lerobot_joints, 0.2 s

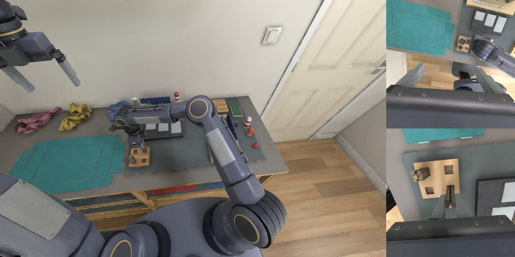R joints -20 78 42 61 -60 76 -17, 495 157 96, 0 0 -100, 99 -11 0, 19. L joints -10 24 -4 42 -20 115 -2, 482 294 497, 0 0 -100, 0 -100 0, 110. Torso joints 560. Base. Head -13 52. Camera 47 -15 747, 60 -14 -79, -22 -97 0
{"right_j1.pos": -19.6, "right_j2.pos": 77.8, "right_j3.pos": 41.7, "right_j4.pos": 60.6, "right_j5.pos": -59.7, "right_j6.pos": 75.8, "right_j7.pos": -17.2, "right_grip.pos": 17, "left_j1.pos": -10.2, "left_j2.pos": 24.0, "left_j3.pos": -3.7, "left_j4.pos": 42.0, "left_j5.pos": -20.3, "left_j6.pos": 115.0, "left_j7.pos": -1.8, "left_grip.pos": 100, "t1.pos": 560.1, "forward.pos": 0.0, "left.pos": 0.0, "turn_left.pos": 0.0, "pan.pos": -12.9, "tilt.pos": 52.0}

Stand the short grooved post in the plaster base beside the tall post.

{"right_j1.pos": -19.2, "right_j2.pos": 74.6, "right_j3.pos": 42.0, "right_j4.pos": 61.9, "right_j5.pos": -58.0, "right_j6.pos": 77.6, "right_j7.pos": -15.8, "right_grip.pos": 0, "left_j1.pos": -10.2, "left_j2.pos": 24.0, "left_j3.pos": -3.7, "left_j4.pos": 42.0, "left_j5.pos": -20.3, "left_j6.pos": 115.0, "left_j7.pos": -1.7, "left_grip.pos": 100, "t1.pos": 560.2, "forward.pos": 0.0, "left.pos": 0.0, "turn_left.pos": 0.0, "pan.pos": -12.9, "tilt.pos": 52.0}
